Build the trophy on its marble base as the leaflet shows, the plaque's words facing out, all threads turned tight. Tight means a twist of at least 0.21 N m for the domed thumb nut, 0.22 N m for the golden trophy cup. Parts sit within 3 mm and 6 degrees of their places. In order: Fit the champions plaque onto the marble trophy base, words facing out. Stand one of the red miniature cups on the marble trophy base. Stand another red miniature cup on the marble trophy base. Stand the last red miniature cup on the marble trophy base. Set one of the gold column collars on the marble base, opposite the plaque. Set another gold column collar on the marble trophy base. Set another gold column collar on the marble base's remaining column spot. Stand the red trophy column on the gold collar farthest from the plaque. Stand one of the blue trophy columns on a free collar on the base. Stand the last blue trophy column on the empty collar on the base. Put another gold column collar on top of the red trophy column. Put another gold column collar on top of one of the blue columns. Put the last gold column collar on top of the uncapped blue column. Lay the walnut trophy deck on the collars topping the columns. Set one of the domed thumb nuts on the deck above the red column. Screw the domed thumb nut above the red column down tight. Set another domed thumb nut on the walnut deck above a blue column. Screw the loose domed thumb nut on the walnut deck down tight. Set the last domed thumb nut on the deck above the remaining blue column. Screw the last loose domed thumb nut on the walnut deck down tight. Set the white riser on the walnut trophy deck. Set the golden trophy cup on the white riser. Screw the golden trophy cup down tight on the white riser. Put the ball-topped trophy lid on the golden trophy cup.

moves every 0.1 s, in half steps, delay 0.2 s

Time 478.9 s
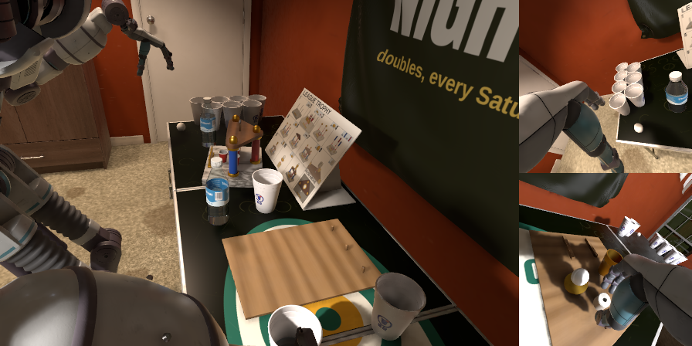C531 R529643281502600499580498440048t521523653i534592655m509592654e421514272 L392584595501600502431502427119t521514652i530370654m506370654e283589538

R500498500
Rt500502500i500497500m500498500
Rt500505500i500494500m500495500
Rt500509500i500491500m500492500
Rt500511500i500490500m500490500
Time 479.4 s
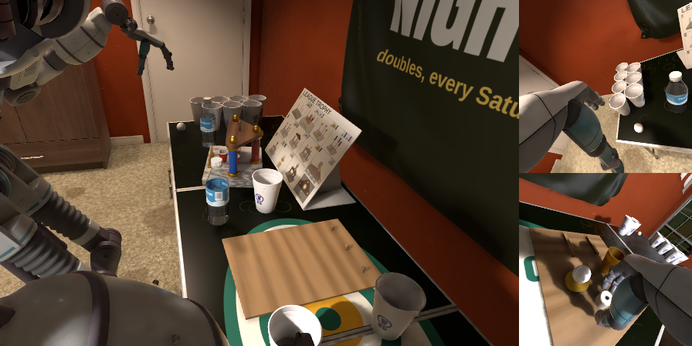C531 R529645281502600499580498440046t521524653i534591655m509591654e424515273 L392584595501600502431502427119t521514652i530370654m506370654e283589538

Rt500511500i500494500m500489500
Rt500503500i500494500m500495500
Rt500499500i499498500m500500499
Rt501504499i499496499m500499499
Rt501511497i499495498m500496498
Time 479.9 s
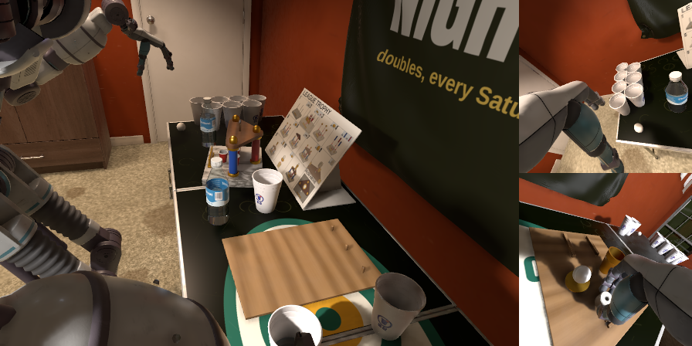C531 R529645281502600499580498440026t521534654i534581655m509581655e424515273 L392584595501600502431502427119t521514652i530370654m506370654e283589538

Rt501510498i500496499m500496499
Rt501510498i500495499m500495499
hold
hold
hold
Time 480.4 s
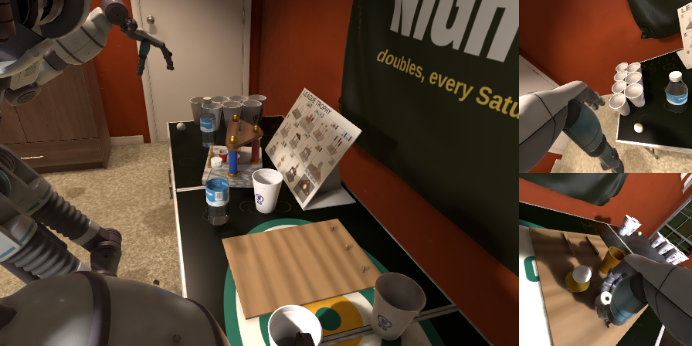C531 R529645281502600499580498440024t522535653i534580655m509581654e424515273 L392584595501600502431502427119t521514652i530370654m506370654e283589538

R500484500
R500464500
R500432500
R498404500
R497388510500498500500
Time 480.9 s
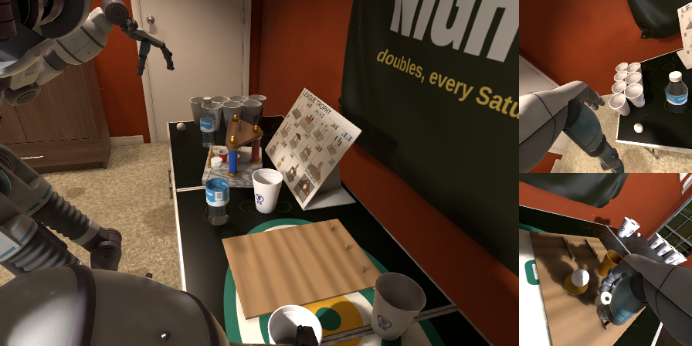C531 R529640281502600499580498440024t522535653i534579655m509580655e421514272 L392584595501600502431502427119t521514652i530370654m506370654e283589538

R495392527500496502500t501510497i499494498
R490418559500490502500t501512497m499494498
R485446592500484500500t501513497i498493498
R480470619500480500500m500493498
R477480629500478502500
